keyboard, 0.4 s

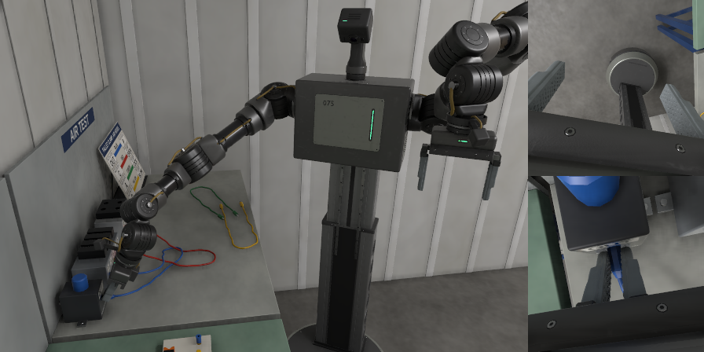R -445 752 951, -50 86 -8, -15 0 99, 13. L 382 338 759, 0 100 0, -92 0 38, 110. Base. Camera 1710, 0 38 93, 100 0 0

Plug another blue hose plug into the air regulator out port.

R> d13 r1 w1 l1 x13
